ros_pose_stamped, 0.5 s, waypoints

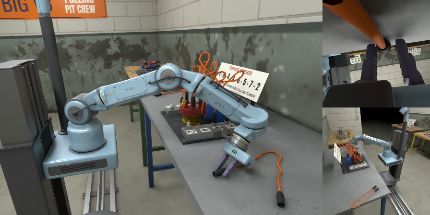R 513 -375 866, -68 -15 -72, 21 -98 0, 27. Base. Camera 195 -924 1297, 21 92 -33, 97 -23 -3
pose: {position: {x: 0.5130, y: -0.3750, z: 0.8664}, orientation: {x: 0.922, y: 0.099, z: -0.373, w: 0.040}}
gripper: {position: 0.0268}
base: {forward: 0.0000, left: 0.0000, turn_left: 0.000}

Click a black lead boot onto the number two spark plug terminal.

pose: {position: {x: 0.5132, y: -0.3772, z: 0.8664}, orientation: {x: 0.922, y: 0.099, z: -0.373, w: 0.041}}
gripper: {position: 0.0000}
base: {forward: 0.0000, left: 0.0002, turn_left: 0.000}
